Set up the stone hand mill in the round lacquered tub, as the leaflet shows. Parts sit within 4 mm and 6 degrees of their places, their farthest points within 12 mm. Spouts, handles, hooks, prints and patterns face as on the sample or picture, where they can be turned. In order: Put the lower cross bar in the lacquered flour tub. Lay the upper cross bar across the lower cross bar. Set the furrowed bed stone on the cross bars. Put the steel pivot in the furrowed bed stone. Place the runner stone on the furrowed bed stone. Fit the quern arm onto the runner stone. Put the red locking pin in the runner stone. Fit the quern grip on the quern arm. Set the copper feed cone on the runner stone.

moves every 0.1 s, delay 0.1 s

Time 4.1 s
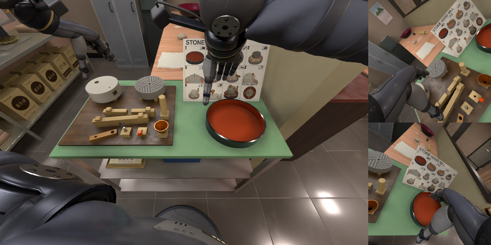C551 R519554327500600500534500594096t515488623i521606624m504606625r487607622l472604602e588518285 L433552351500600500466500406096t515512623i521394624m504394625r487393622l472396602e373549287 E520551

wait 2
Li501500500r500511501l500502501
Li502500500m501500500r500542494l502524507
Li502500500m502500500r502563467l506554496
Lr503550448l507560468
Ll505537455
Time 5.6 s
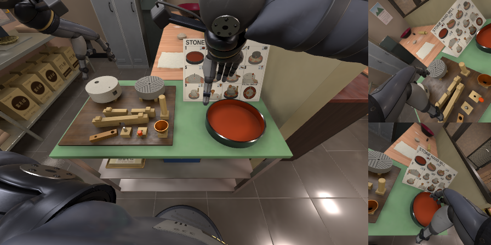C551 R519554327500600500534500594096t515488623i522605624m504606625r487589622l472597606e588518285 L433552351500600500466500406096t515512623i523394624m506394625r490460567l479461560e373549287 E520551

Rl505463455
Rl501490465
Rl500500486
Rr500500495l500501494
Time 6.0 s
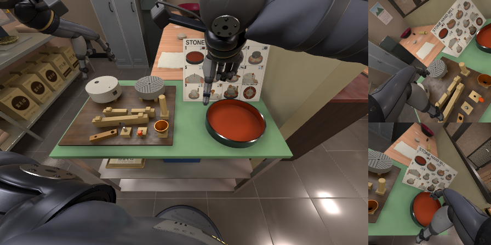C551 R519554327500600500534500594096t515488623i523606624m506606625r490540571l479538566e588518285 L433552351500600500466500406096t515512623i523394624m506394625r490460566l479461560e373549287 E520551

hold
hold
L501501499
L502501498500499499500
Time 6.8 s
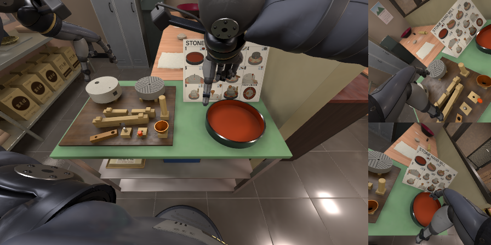C551 R518555327500600500534500594096t515488623i523606624m506606625r490540566l479539560e588518285 L434553351501600500467501406096t515512623i523394624m506394625r490460566l479461560e373552288 E520551

L507499498e503503508
L508499498e503503509
L507499498e504502508
L506498498501501501500e503500506
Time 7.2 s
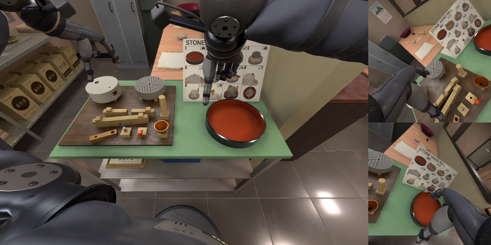C551 R518554327500600500534500594096t515488623i523606624m506606625r490540566l479539560e588517285 L437553350501600499467500406096t515512623i523394624m506394625r490460566l479461560e375553292 E520551

L505499499e502499504
L503499499e501500503
Le501499501
hold
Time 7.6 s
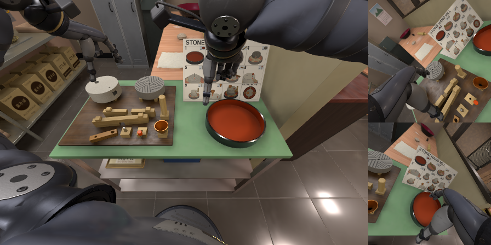C551 R518554327500600500534500594096t515488623i523606624m506606625r490540566l479539560e588517285 L439552349500600500466500406096t515512623i523394624m506394625r490460566l479461560e376553294 E520551

hold
hold
L502497507504501500500
L503493515510503501500
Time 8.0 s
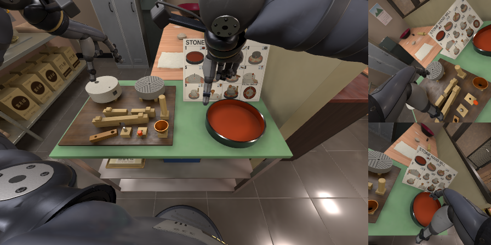C551 R518554327500600500534500594096t515488623i523606624m506606625r490540566l479539560e588517285 L439552349500600500466500406096t515512623i523394624m506394625r490460566l479461560e376553294 E520551

L505487525517506502500
L506480533522507503500
L507472539528509505500
L508465542534510508500
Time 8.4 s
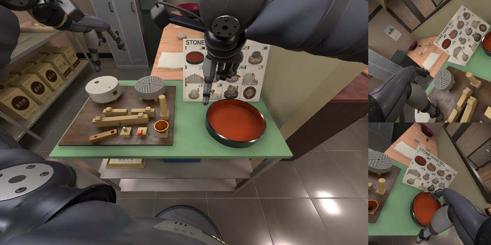C551 R518554327500600500534500594096t515488623i523606624m506606625r490540566l479539560e588517285 L441546361498597524459521411096t515512623i523394624m506394625r490460566l479461560e378555297 E520551

L508459540537509511500
L508454535538509514500
L509450528539508517500
L510448522540506519500
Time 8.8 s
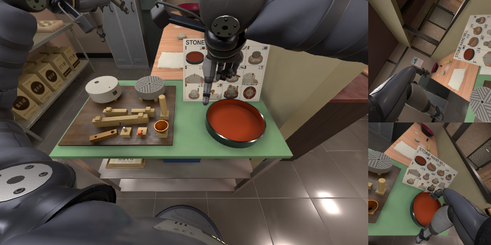C551 R518554327500600500534500594096t515488623i523606624m506606625r490540566l479539560e588517285 L444528380491571570441553439096t515512623i523394624m506394625r490460566l479461560e381559302 E520551

L512448514540505521500
L515449506539504523500
L518451498539503524500
L521454492539502524500
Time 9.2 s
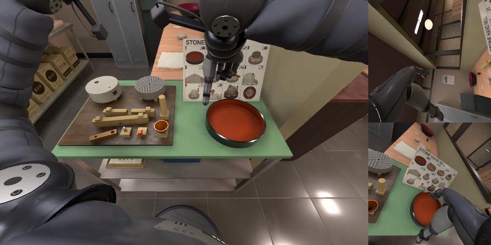C551 R518554327500600500534500594096t515488623i523606624m506606625r490540566l479539560e588517284 L449503388484515598419555478096t515512623i523394624m506394625r490460566l479461560e385561306 E520551

L523459486539501525500
L526464481538500525500
L529471476538499525500
L532477472538499525500
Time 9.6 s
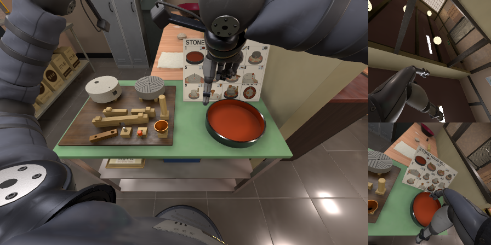C551 R518554327500600500534500594096t515488623i523606624m506606625r490540566l479539560e588517285 L459482382491453588403525503096t515512623i523394624m506394625r490460566l479461560e388560309 E520551

L534484469537498525500
L535491468537498525500
L536500467537499526500
L536507467537499526500
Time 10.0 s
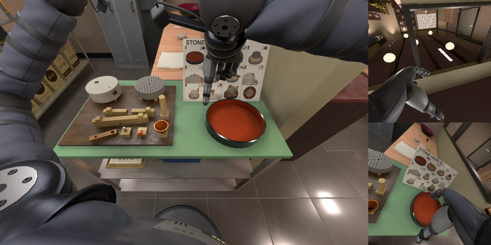C551 R518554327500600500534500594096t515488623i523606624m506606625r490540566l479539560e588517285 L475473367516414548401483503096t515512623i523394624m506394625r490460566l479461560e388555310 E520551

L535515468537499525500
L535523470537499525500
L533531473537500526500
L531536476536501527500
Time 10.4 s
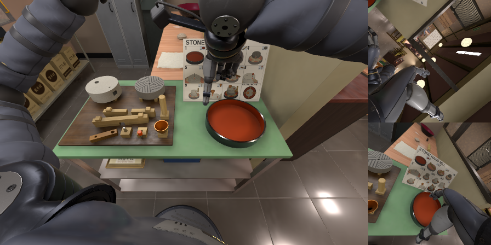C551 R518554327500600500534500594096t515488623i523606624m506606625r490540566l479539560e588517285 L493480350550414497415451481096t515512623i523394624m506394625r490460566l479461560e388550311 E520551

L527542480536502527500e506487505
L523548484536503527500
L517552490535504528500
L511555495533504529500
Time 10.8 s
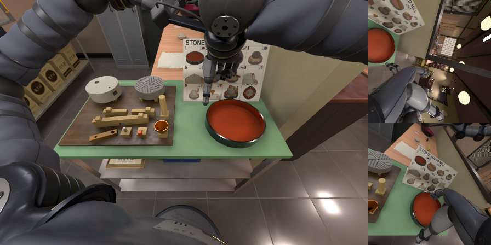C551 R518555327500600500534500594096t515488623i523606624m506606625r490540566l479539560e588517285 L506500340578454457437440451096t515512623i523394624m506394625r490460566l479461560e391545313 E520551

L504556501532505529500
L498556506531506530500
L491554511530507532500e507489505
L484552515528507533500e507487504
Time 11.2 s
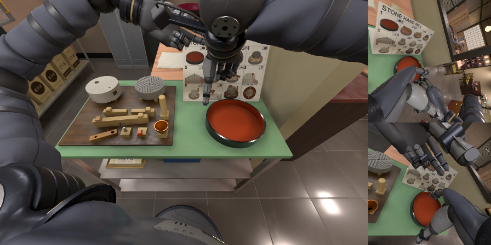C551 R518555327500600500534500594096t515488623i523606624m506606625r490540566l479539560e588518285 L508528340580517443458448426096t515512623i523394624m506394625r490460566l479461560e394543316 E520551

L476547519526507534500e507488504
L470542521524507535500
L465534523521507535500
L462527523518506534500
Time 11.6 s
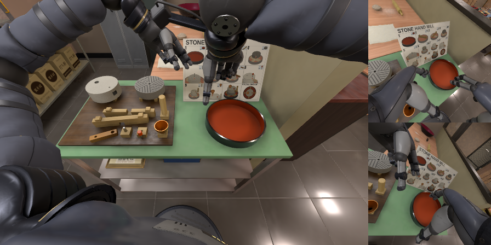C551 R518554327500600500534500594096t515488623i523606624m506606625r490540566l479539560e588517285 L497551348550574454473463411096t515512623i523394624m506394625r490460566l479461560e397537318 E520551

L464518520514504531500
L469510515510503526500
L477504510507502518500
L485502506504501512500
